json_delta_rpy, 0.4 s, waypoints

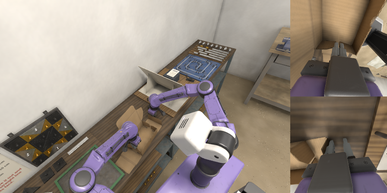R 565 -239 16, 13 4 -99, 26 -97 0, 30. L 453 32 61, 1 0 -100, -97 -25 -1, 5. Base. Camera 28 213 976, 56 -41 -72, -66 -74 -9

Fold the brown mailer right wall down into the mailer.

{"right": {"position": {"x": -1.3, "y": 12.4, "z": -0.8}, "rotation": {"roll": 0.6, "pitch": -0.5, "yaw": 0.0}}, "left": {"position": {"x": 1.2, "y": 4.2, "z": -14.2}, "rotation": {"roll": 0.3, "pitch": 0.6, "yaw": 0.0}, "grip": 0.11}}
